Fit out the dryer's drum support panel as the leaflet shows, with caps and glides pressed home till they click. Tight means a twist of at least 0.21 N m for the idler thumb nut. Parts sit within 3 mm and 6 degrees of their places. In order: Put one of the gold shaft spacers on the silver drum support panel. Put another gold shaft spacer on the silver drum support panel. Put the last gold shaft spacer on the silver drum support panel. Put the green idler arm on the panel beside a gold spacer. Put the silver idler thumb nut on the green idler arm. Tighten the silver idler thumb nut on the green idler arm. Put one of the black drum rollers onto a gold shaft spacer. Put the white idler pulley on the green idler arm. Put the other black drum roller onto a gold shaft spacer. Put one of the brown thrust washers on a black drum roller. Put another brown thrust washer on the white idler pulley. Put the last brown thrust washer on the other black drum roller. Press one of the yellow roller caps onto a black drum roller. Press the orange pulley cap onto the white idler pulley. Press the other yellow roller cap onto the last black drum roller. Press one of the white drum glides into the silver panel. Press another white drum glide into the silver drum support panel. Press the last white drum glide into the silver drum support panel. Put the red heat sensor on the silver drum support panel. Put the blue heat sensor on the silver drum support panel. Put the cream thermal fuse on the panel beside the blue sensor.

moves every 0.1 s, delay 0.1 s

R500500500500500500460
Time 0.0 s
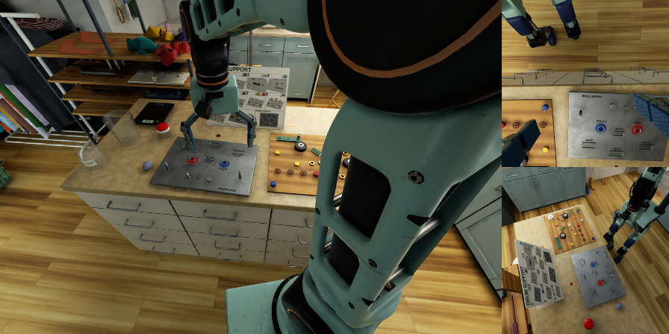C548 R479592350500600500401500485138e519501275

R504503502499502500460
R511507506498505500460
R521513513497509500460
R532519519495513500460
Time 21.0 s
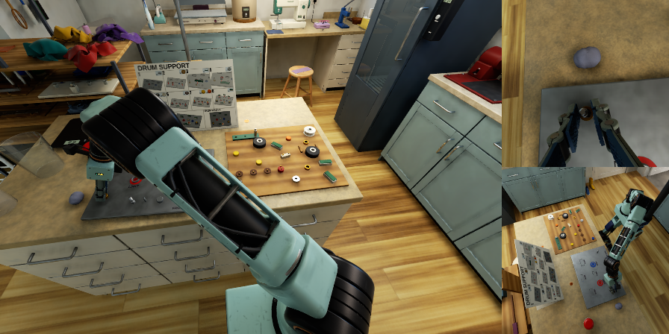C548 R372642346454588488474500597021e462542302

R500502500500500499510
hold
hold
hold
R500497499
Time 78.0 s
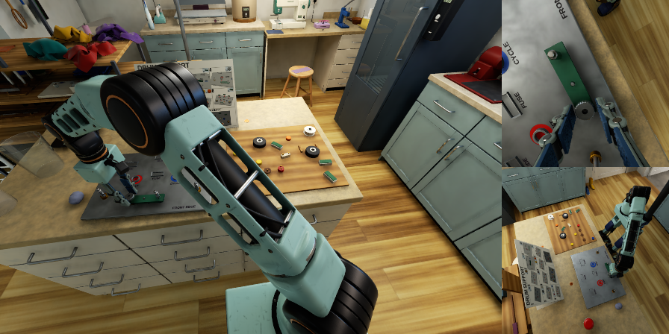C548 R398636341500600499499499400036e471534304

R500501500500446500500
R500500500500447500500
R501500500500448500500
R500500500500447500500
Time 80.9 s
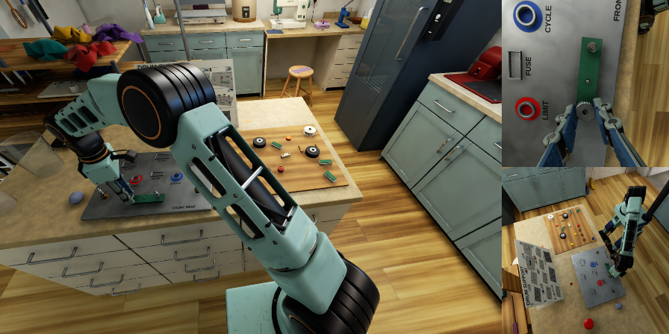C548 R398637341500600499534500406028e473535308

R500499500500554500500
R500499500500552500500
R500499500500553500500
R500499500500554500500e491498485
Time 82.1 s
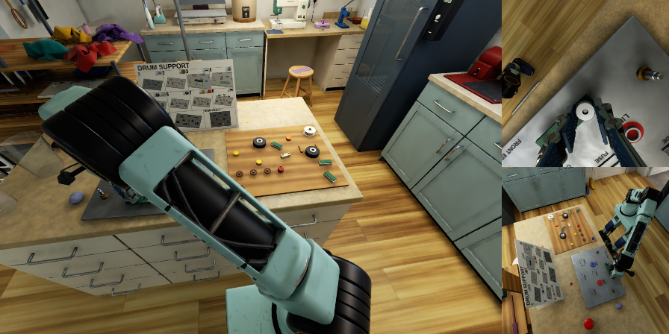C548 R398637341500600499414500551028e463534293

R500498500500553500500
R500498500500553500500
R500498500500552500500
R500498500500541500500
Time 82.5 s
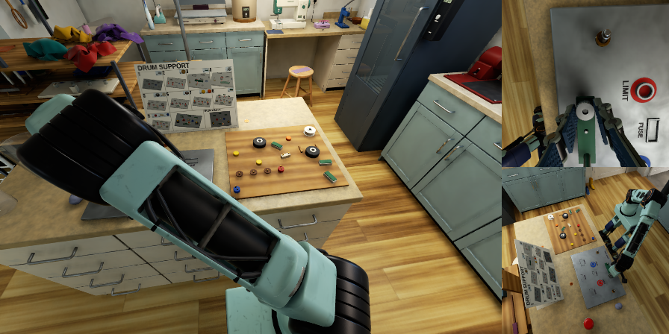C548 R398638341500600499488501599028e460536287

R500498500500519500500
hold
hold
R500498500500500500510
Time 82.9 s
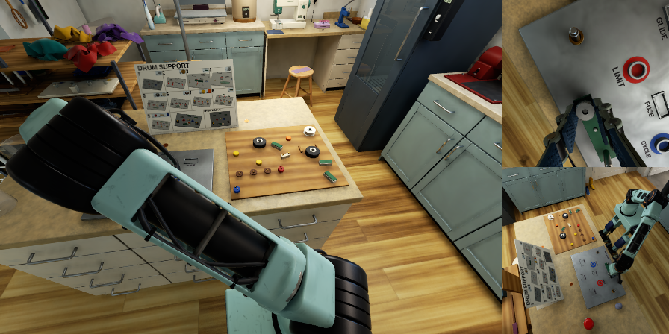C548 R398638341500600499505501600028e459537286

R500498500500500500508
hold
hold
R500501500500496499500
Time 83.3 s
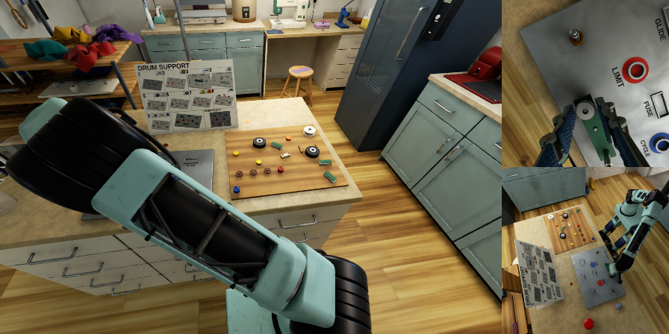C548 R398637341499600499505501600036e459536286

R500501499500478499500
R500501500500457500500
R501500500500448500500
R500500500500448500500
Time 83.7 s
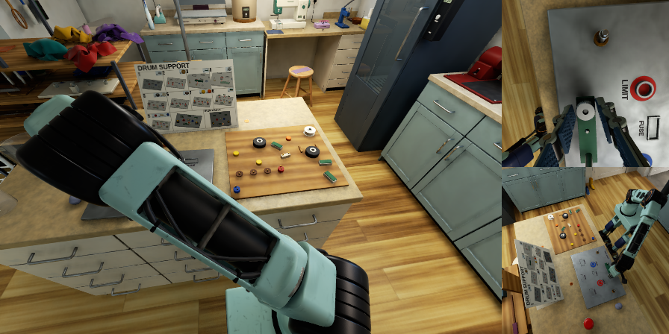C548 R398637341500600500462500592036e460536288

R499500500500447500500
R500500500500446500500
R501500500499447500500
R500500500499448500500
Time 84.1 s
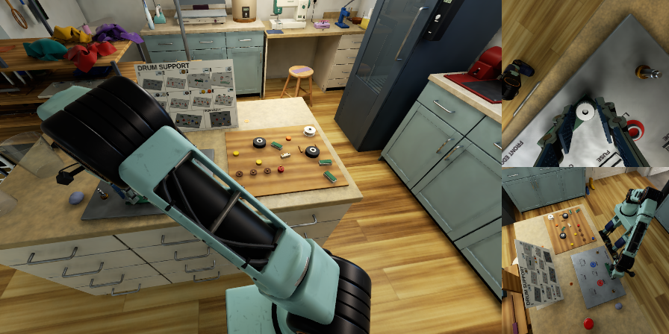C548 R398637341500600500407500536036e463534293

R500500500500447500500
R500500500500447500500
R500500500499447500500e505500509
R500500501499447500500
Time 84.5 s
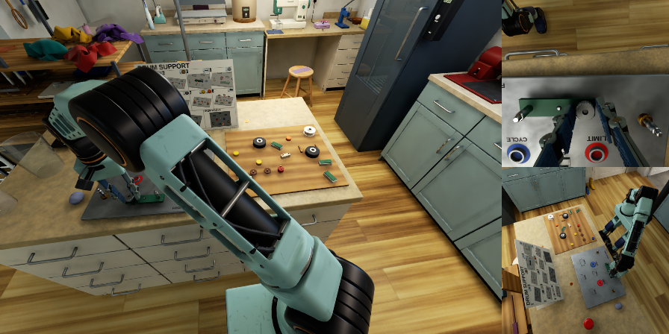C548 R398637341500600500409500458036e467534298

R500500500500446500500
R500500500500446500500
R500500500500447500500
R500500500500447500500
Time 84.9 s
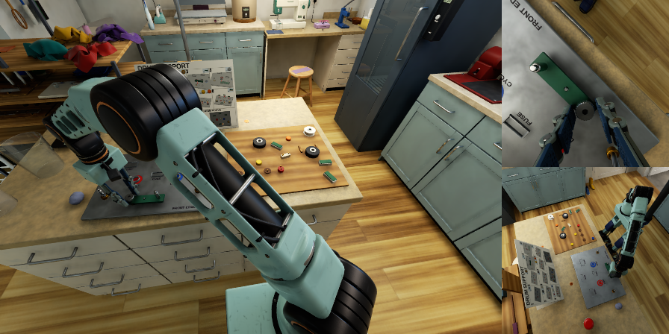C548 R398637341500600500469500405036e469534302

R500500500500447500500
R500500500499447500500
R500501500499447500500
R500501500500447500500
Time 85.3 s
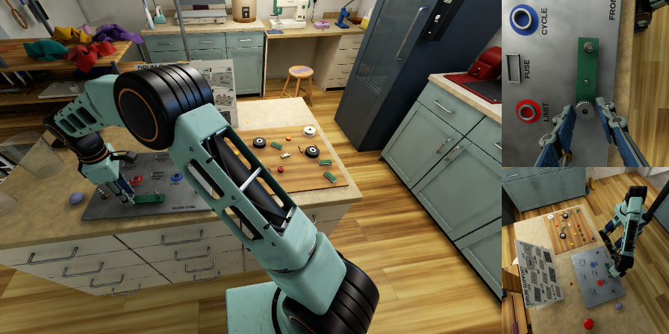C548 R398637341500600499548499413036e472535307

R500500499500447500500
R500500500500447500500
R500500501500447500500
R500500500500447500500
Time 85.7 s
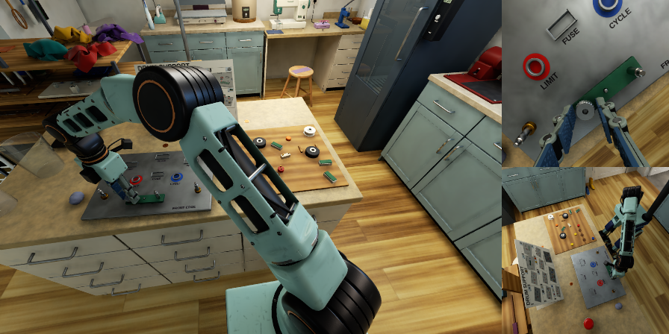C548 R398637341500600500597500475036e475537312

R500500499499447500500
R500500500499450500500
R500500500500470501500
R500501500500489501500
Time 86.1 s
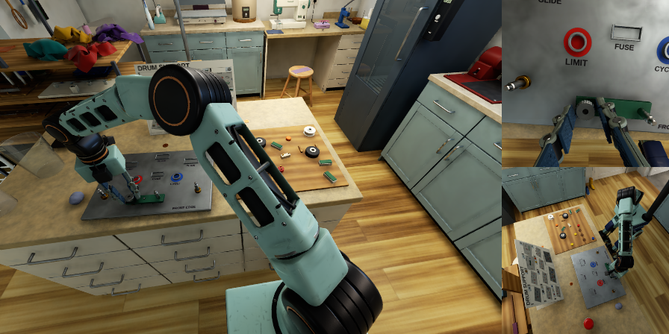C548 R398637341500600499588500547036e477539317

R500500500
R500500500500501500488
hold
hold
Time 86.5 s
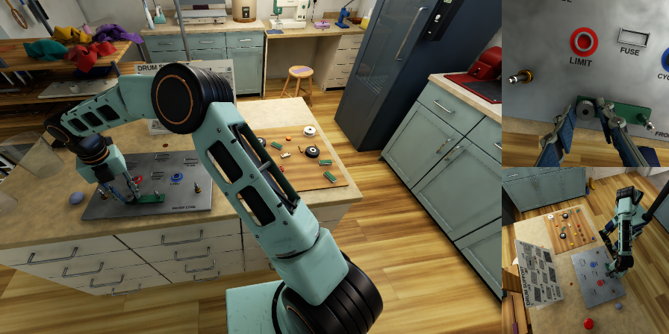C548 R398637341500600500586501550028e478539318

hold
R500500500500504499500
R500500500500522499495
R500500500500542500500
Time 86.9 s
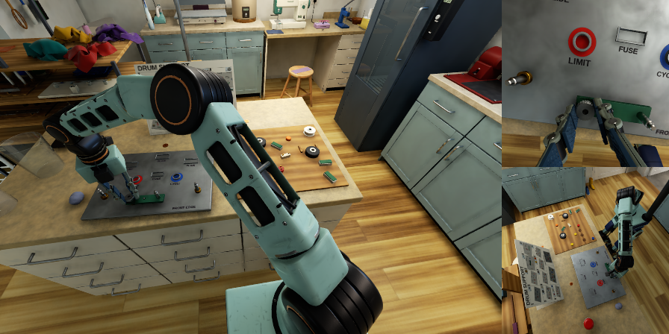C548 R398637341500600499593500537028e477539317

R500500500500552500500
R500500500500554500500
R500500499500553500500
R500500500500553499500
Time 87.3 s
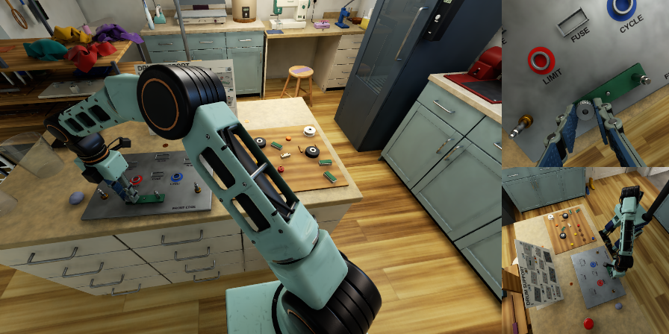C548 R398637341500600499595500468028e476537314

R500500500500553499500
R500500500500553500500
R500500500500553500500
R500500500500553499500
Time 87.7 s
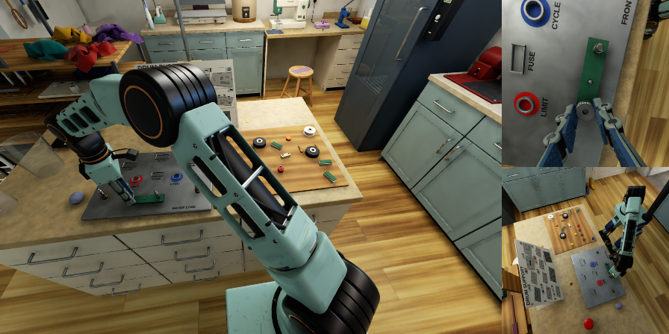C548 R398637341499600499543499410028e473535309

R500500500500554499500
R500500500500553499500
R500500500500553500500
R500500500500553500500
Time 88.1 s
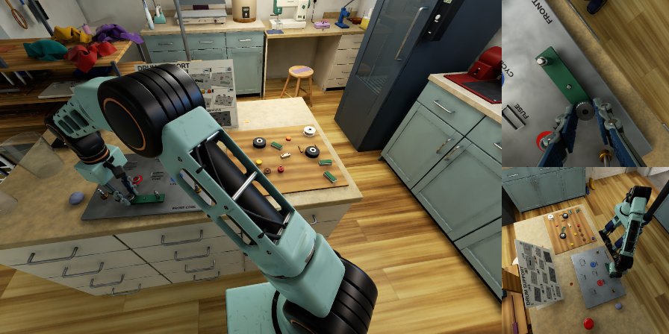C548 R398637341500600499463499407028e470534304

R500499500500553500500
R500499500500553500500
R500499500500553499500
R500499500500553499500
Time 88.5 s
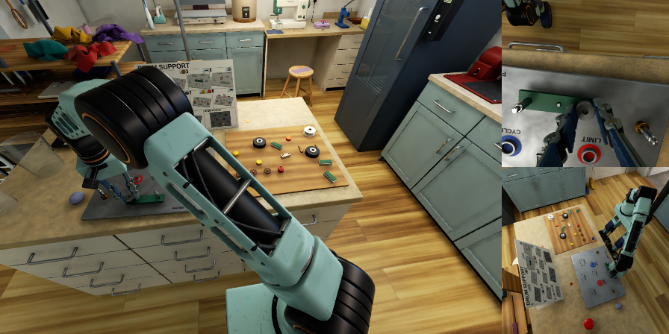C548 R398638341499600499407499463028e467534299

R500499500501553500500
R500499500501553500500
R500499500501553499500e490504485
R500499500500553499500
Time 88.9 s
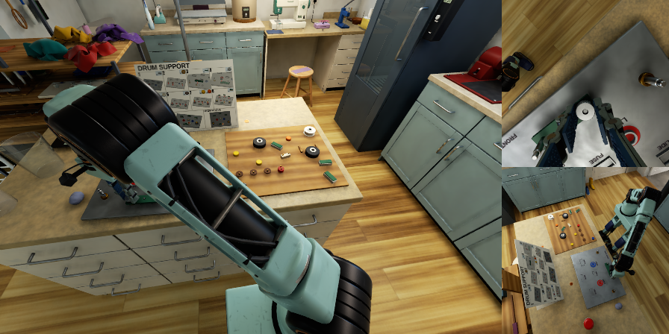C548 R398638341499600499410500543028e464534294

R500499500500553500500
R500499500500553500500
R500499500501553500500
R500499500501549499500
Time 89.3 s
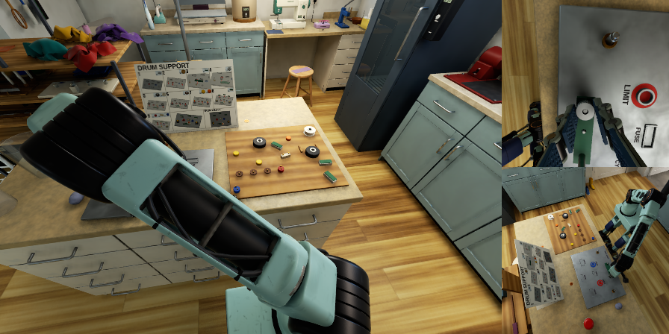C548 R398638341499600499469501595028e461536289

R500499500500530500500
R500499500500511500500
hold
hold
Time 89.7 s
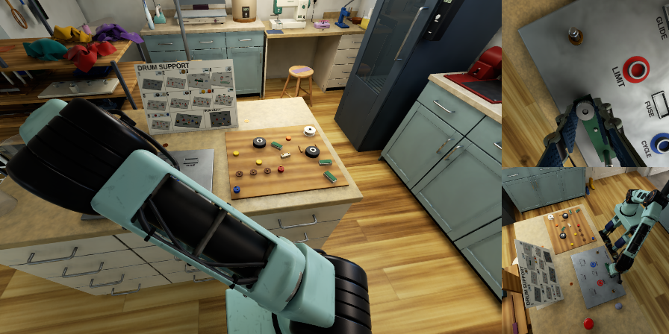C548 R398638341500600499506501600028e459537286

hold
hold
R500498500
hold
hold
R500498500500500500510
R500498500500500500508
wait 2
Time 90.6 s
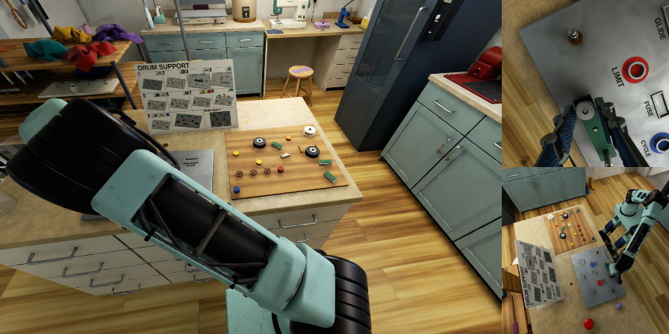C548 R398637341500600499506501600037e459537286

R500501499500488500500
R500500499500466500500
R501500501500452500500
R500500501500447500500
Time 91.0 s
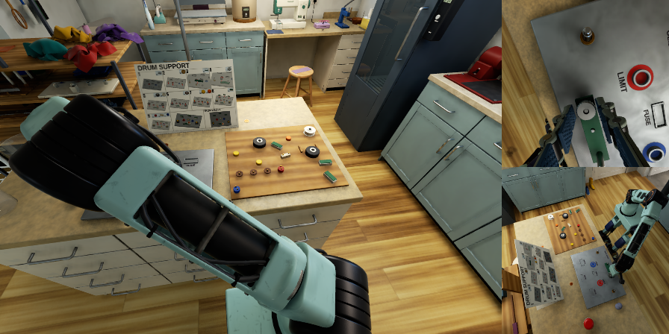C548 R398637341500600499482501598036e460536287

R500500500500446500500
R500500500500447500500
R500500500500447500500
R500500500500446500500
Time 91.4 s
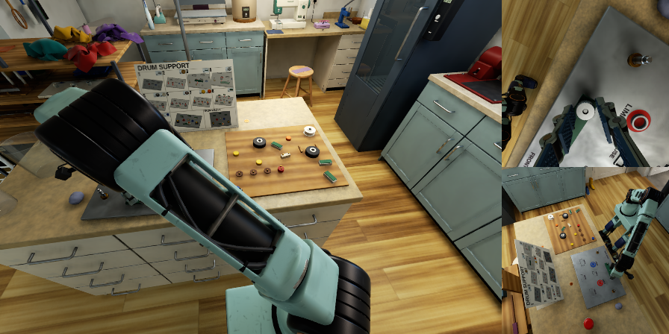C548 R398637341500600500417500555036e463534292

R500500500500447500500
R500500500499447500500
R500500500499446500500e505500509
R500500500500446500500
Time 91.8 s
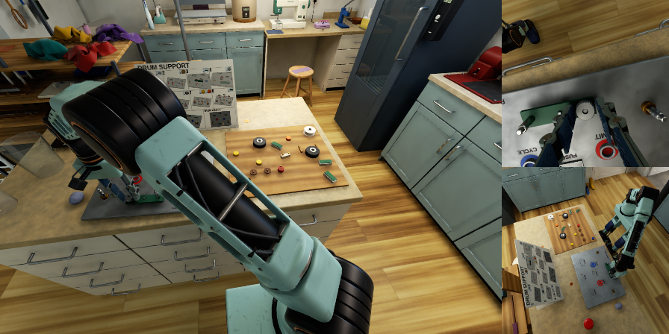C548 R398637341500600500403500477036e466534297

R500500499500447500500
R500500500500448500500
R500501501500447500500
R500501500500447500500
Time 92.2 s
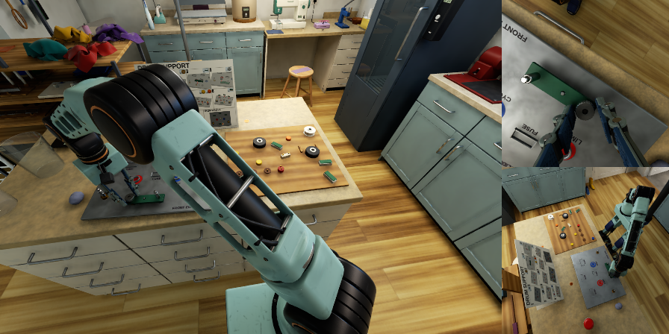C548 R398637341500600499451499413036e469534301

R500500500500447500500
R500500500500447500500
R500500500499447500500
R500500500499447500500
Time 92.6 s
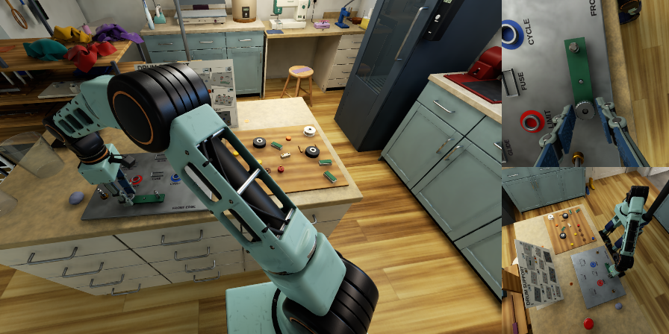C548 R398637341500600500530500404036e472534307

R501500500500447500500
R500500500500447500500
R500500500500447500500
R500501500500447500500
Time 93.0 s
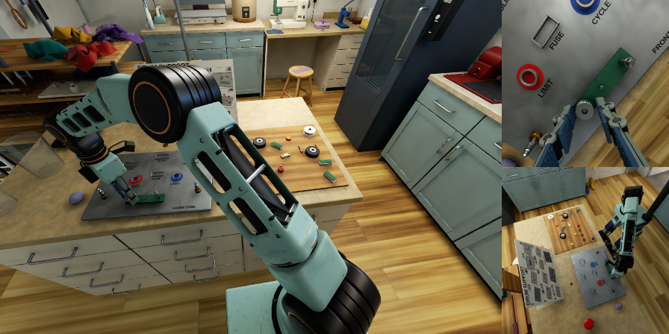C548 R398637341500600499590500456036e475536312

R500501500500447500500
R500500500500447500500
R500500500500459501500
R500500500499481500500
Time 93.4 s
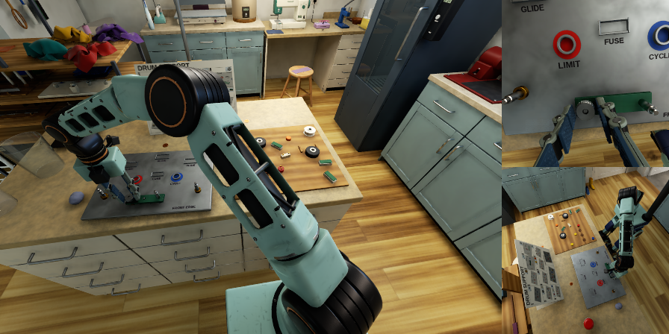C548 R398637341500600500593500536036e477539317

hold
R500500499500500500500
R500500499500501501488
hold
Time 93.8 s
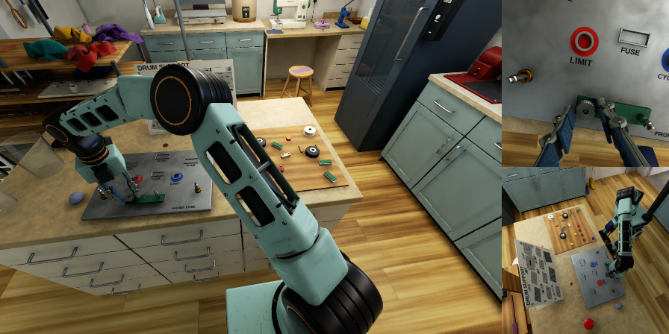C548 R398637341500600499586500551036e478539318

R500500501500500500500
hold
hold
R500500500500500500494
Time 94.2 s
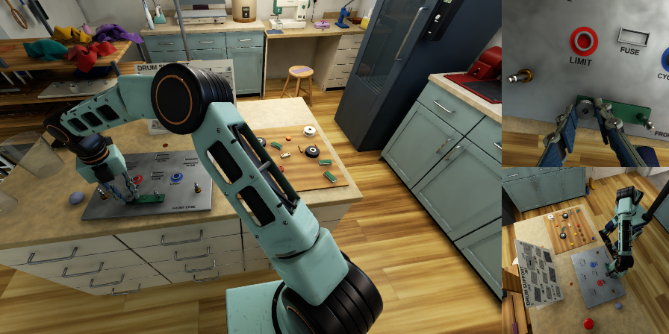C548 R398637341500600499586501551028e478539318

R500500500500512500500
R500500500500534500500
R500500500500548500500
R500500500500553499500
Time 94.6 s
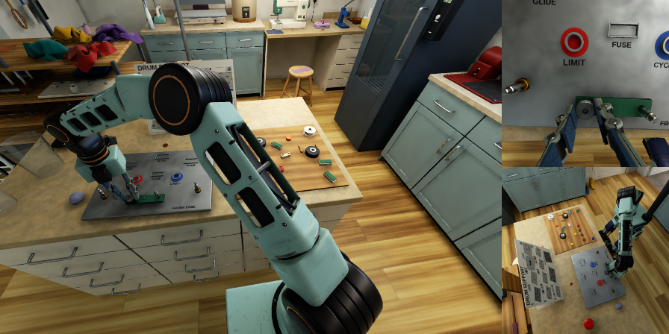C548 R398637341500600499596501529028e477538317

R500500500500553499500
R500500500501553499500
R500500500501554499500
R500500500500554499500
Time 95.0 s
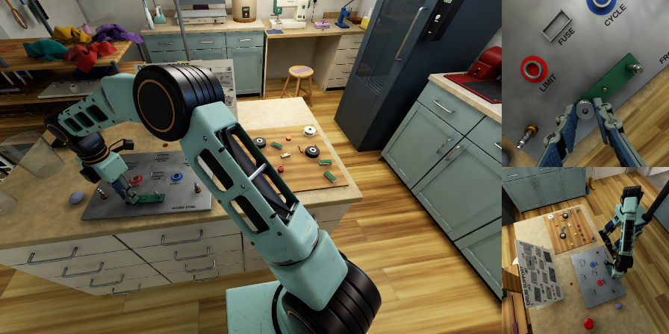C548 R398637341499600499587500451028e475536312

R500500500500553499500
R501500500500553499500
R501500500500553500500
R501499500500552500500
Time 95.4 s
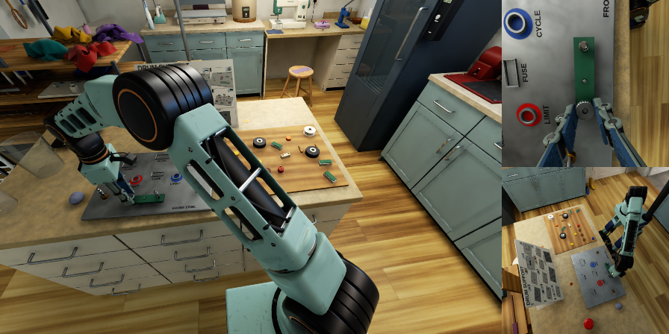C548 R398637341500600499522499403028e472535307

R501499500500553499500
R501499499500553499500
R501499499500553500500
R501499499500553500500
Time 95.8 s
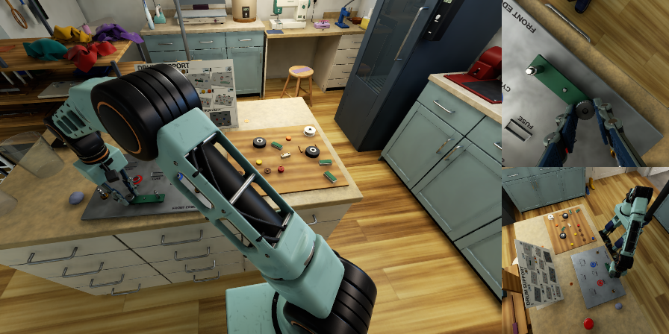C548 R398637341500600499445499417028e469534302

R500499499500553500500
R500499499500553500500
R500499499500553500500
R500499499500554500500
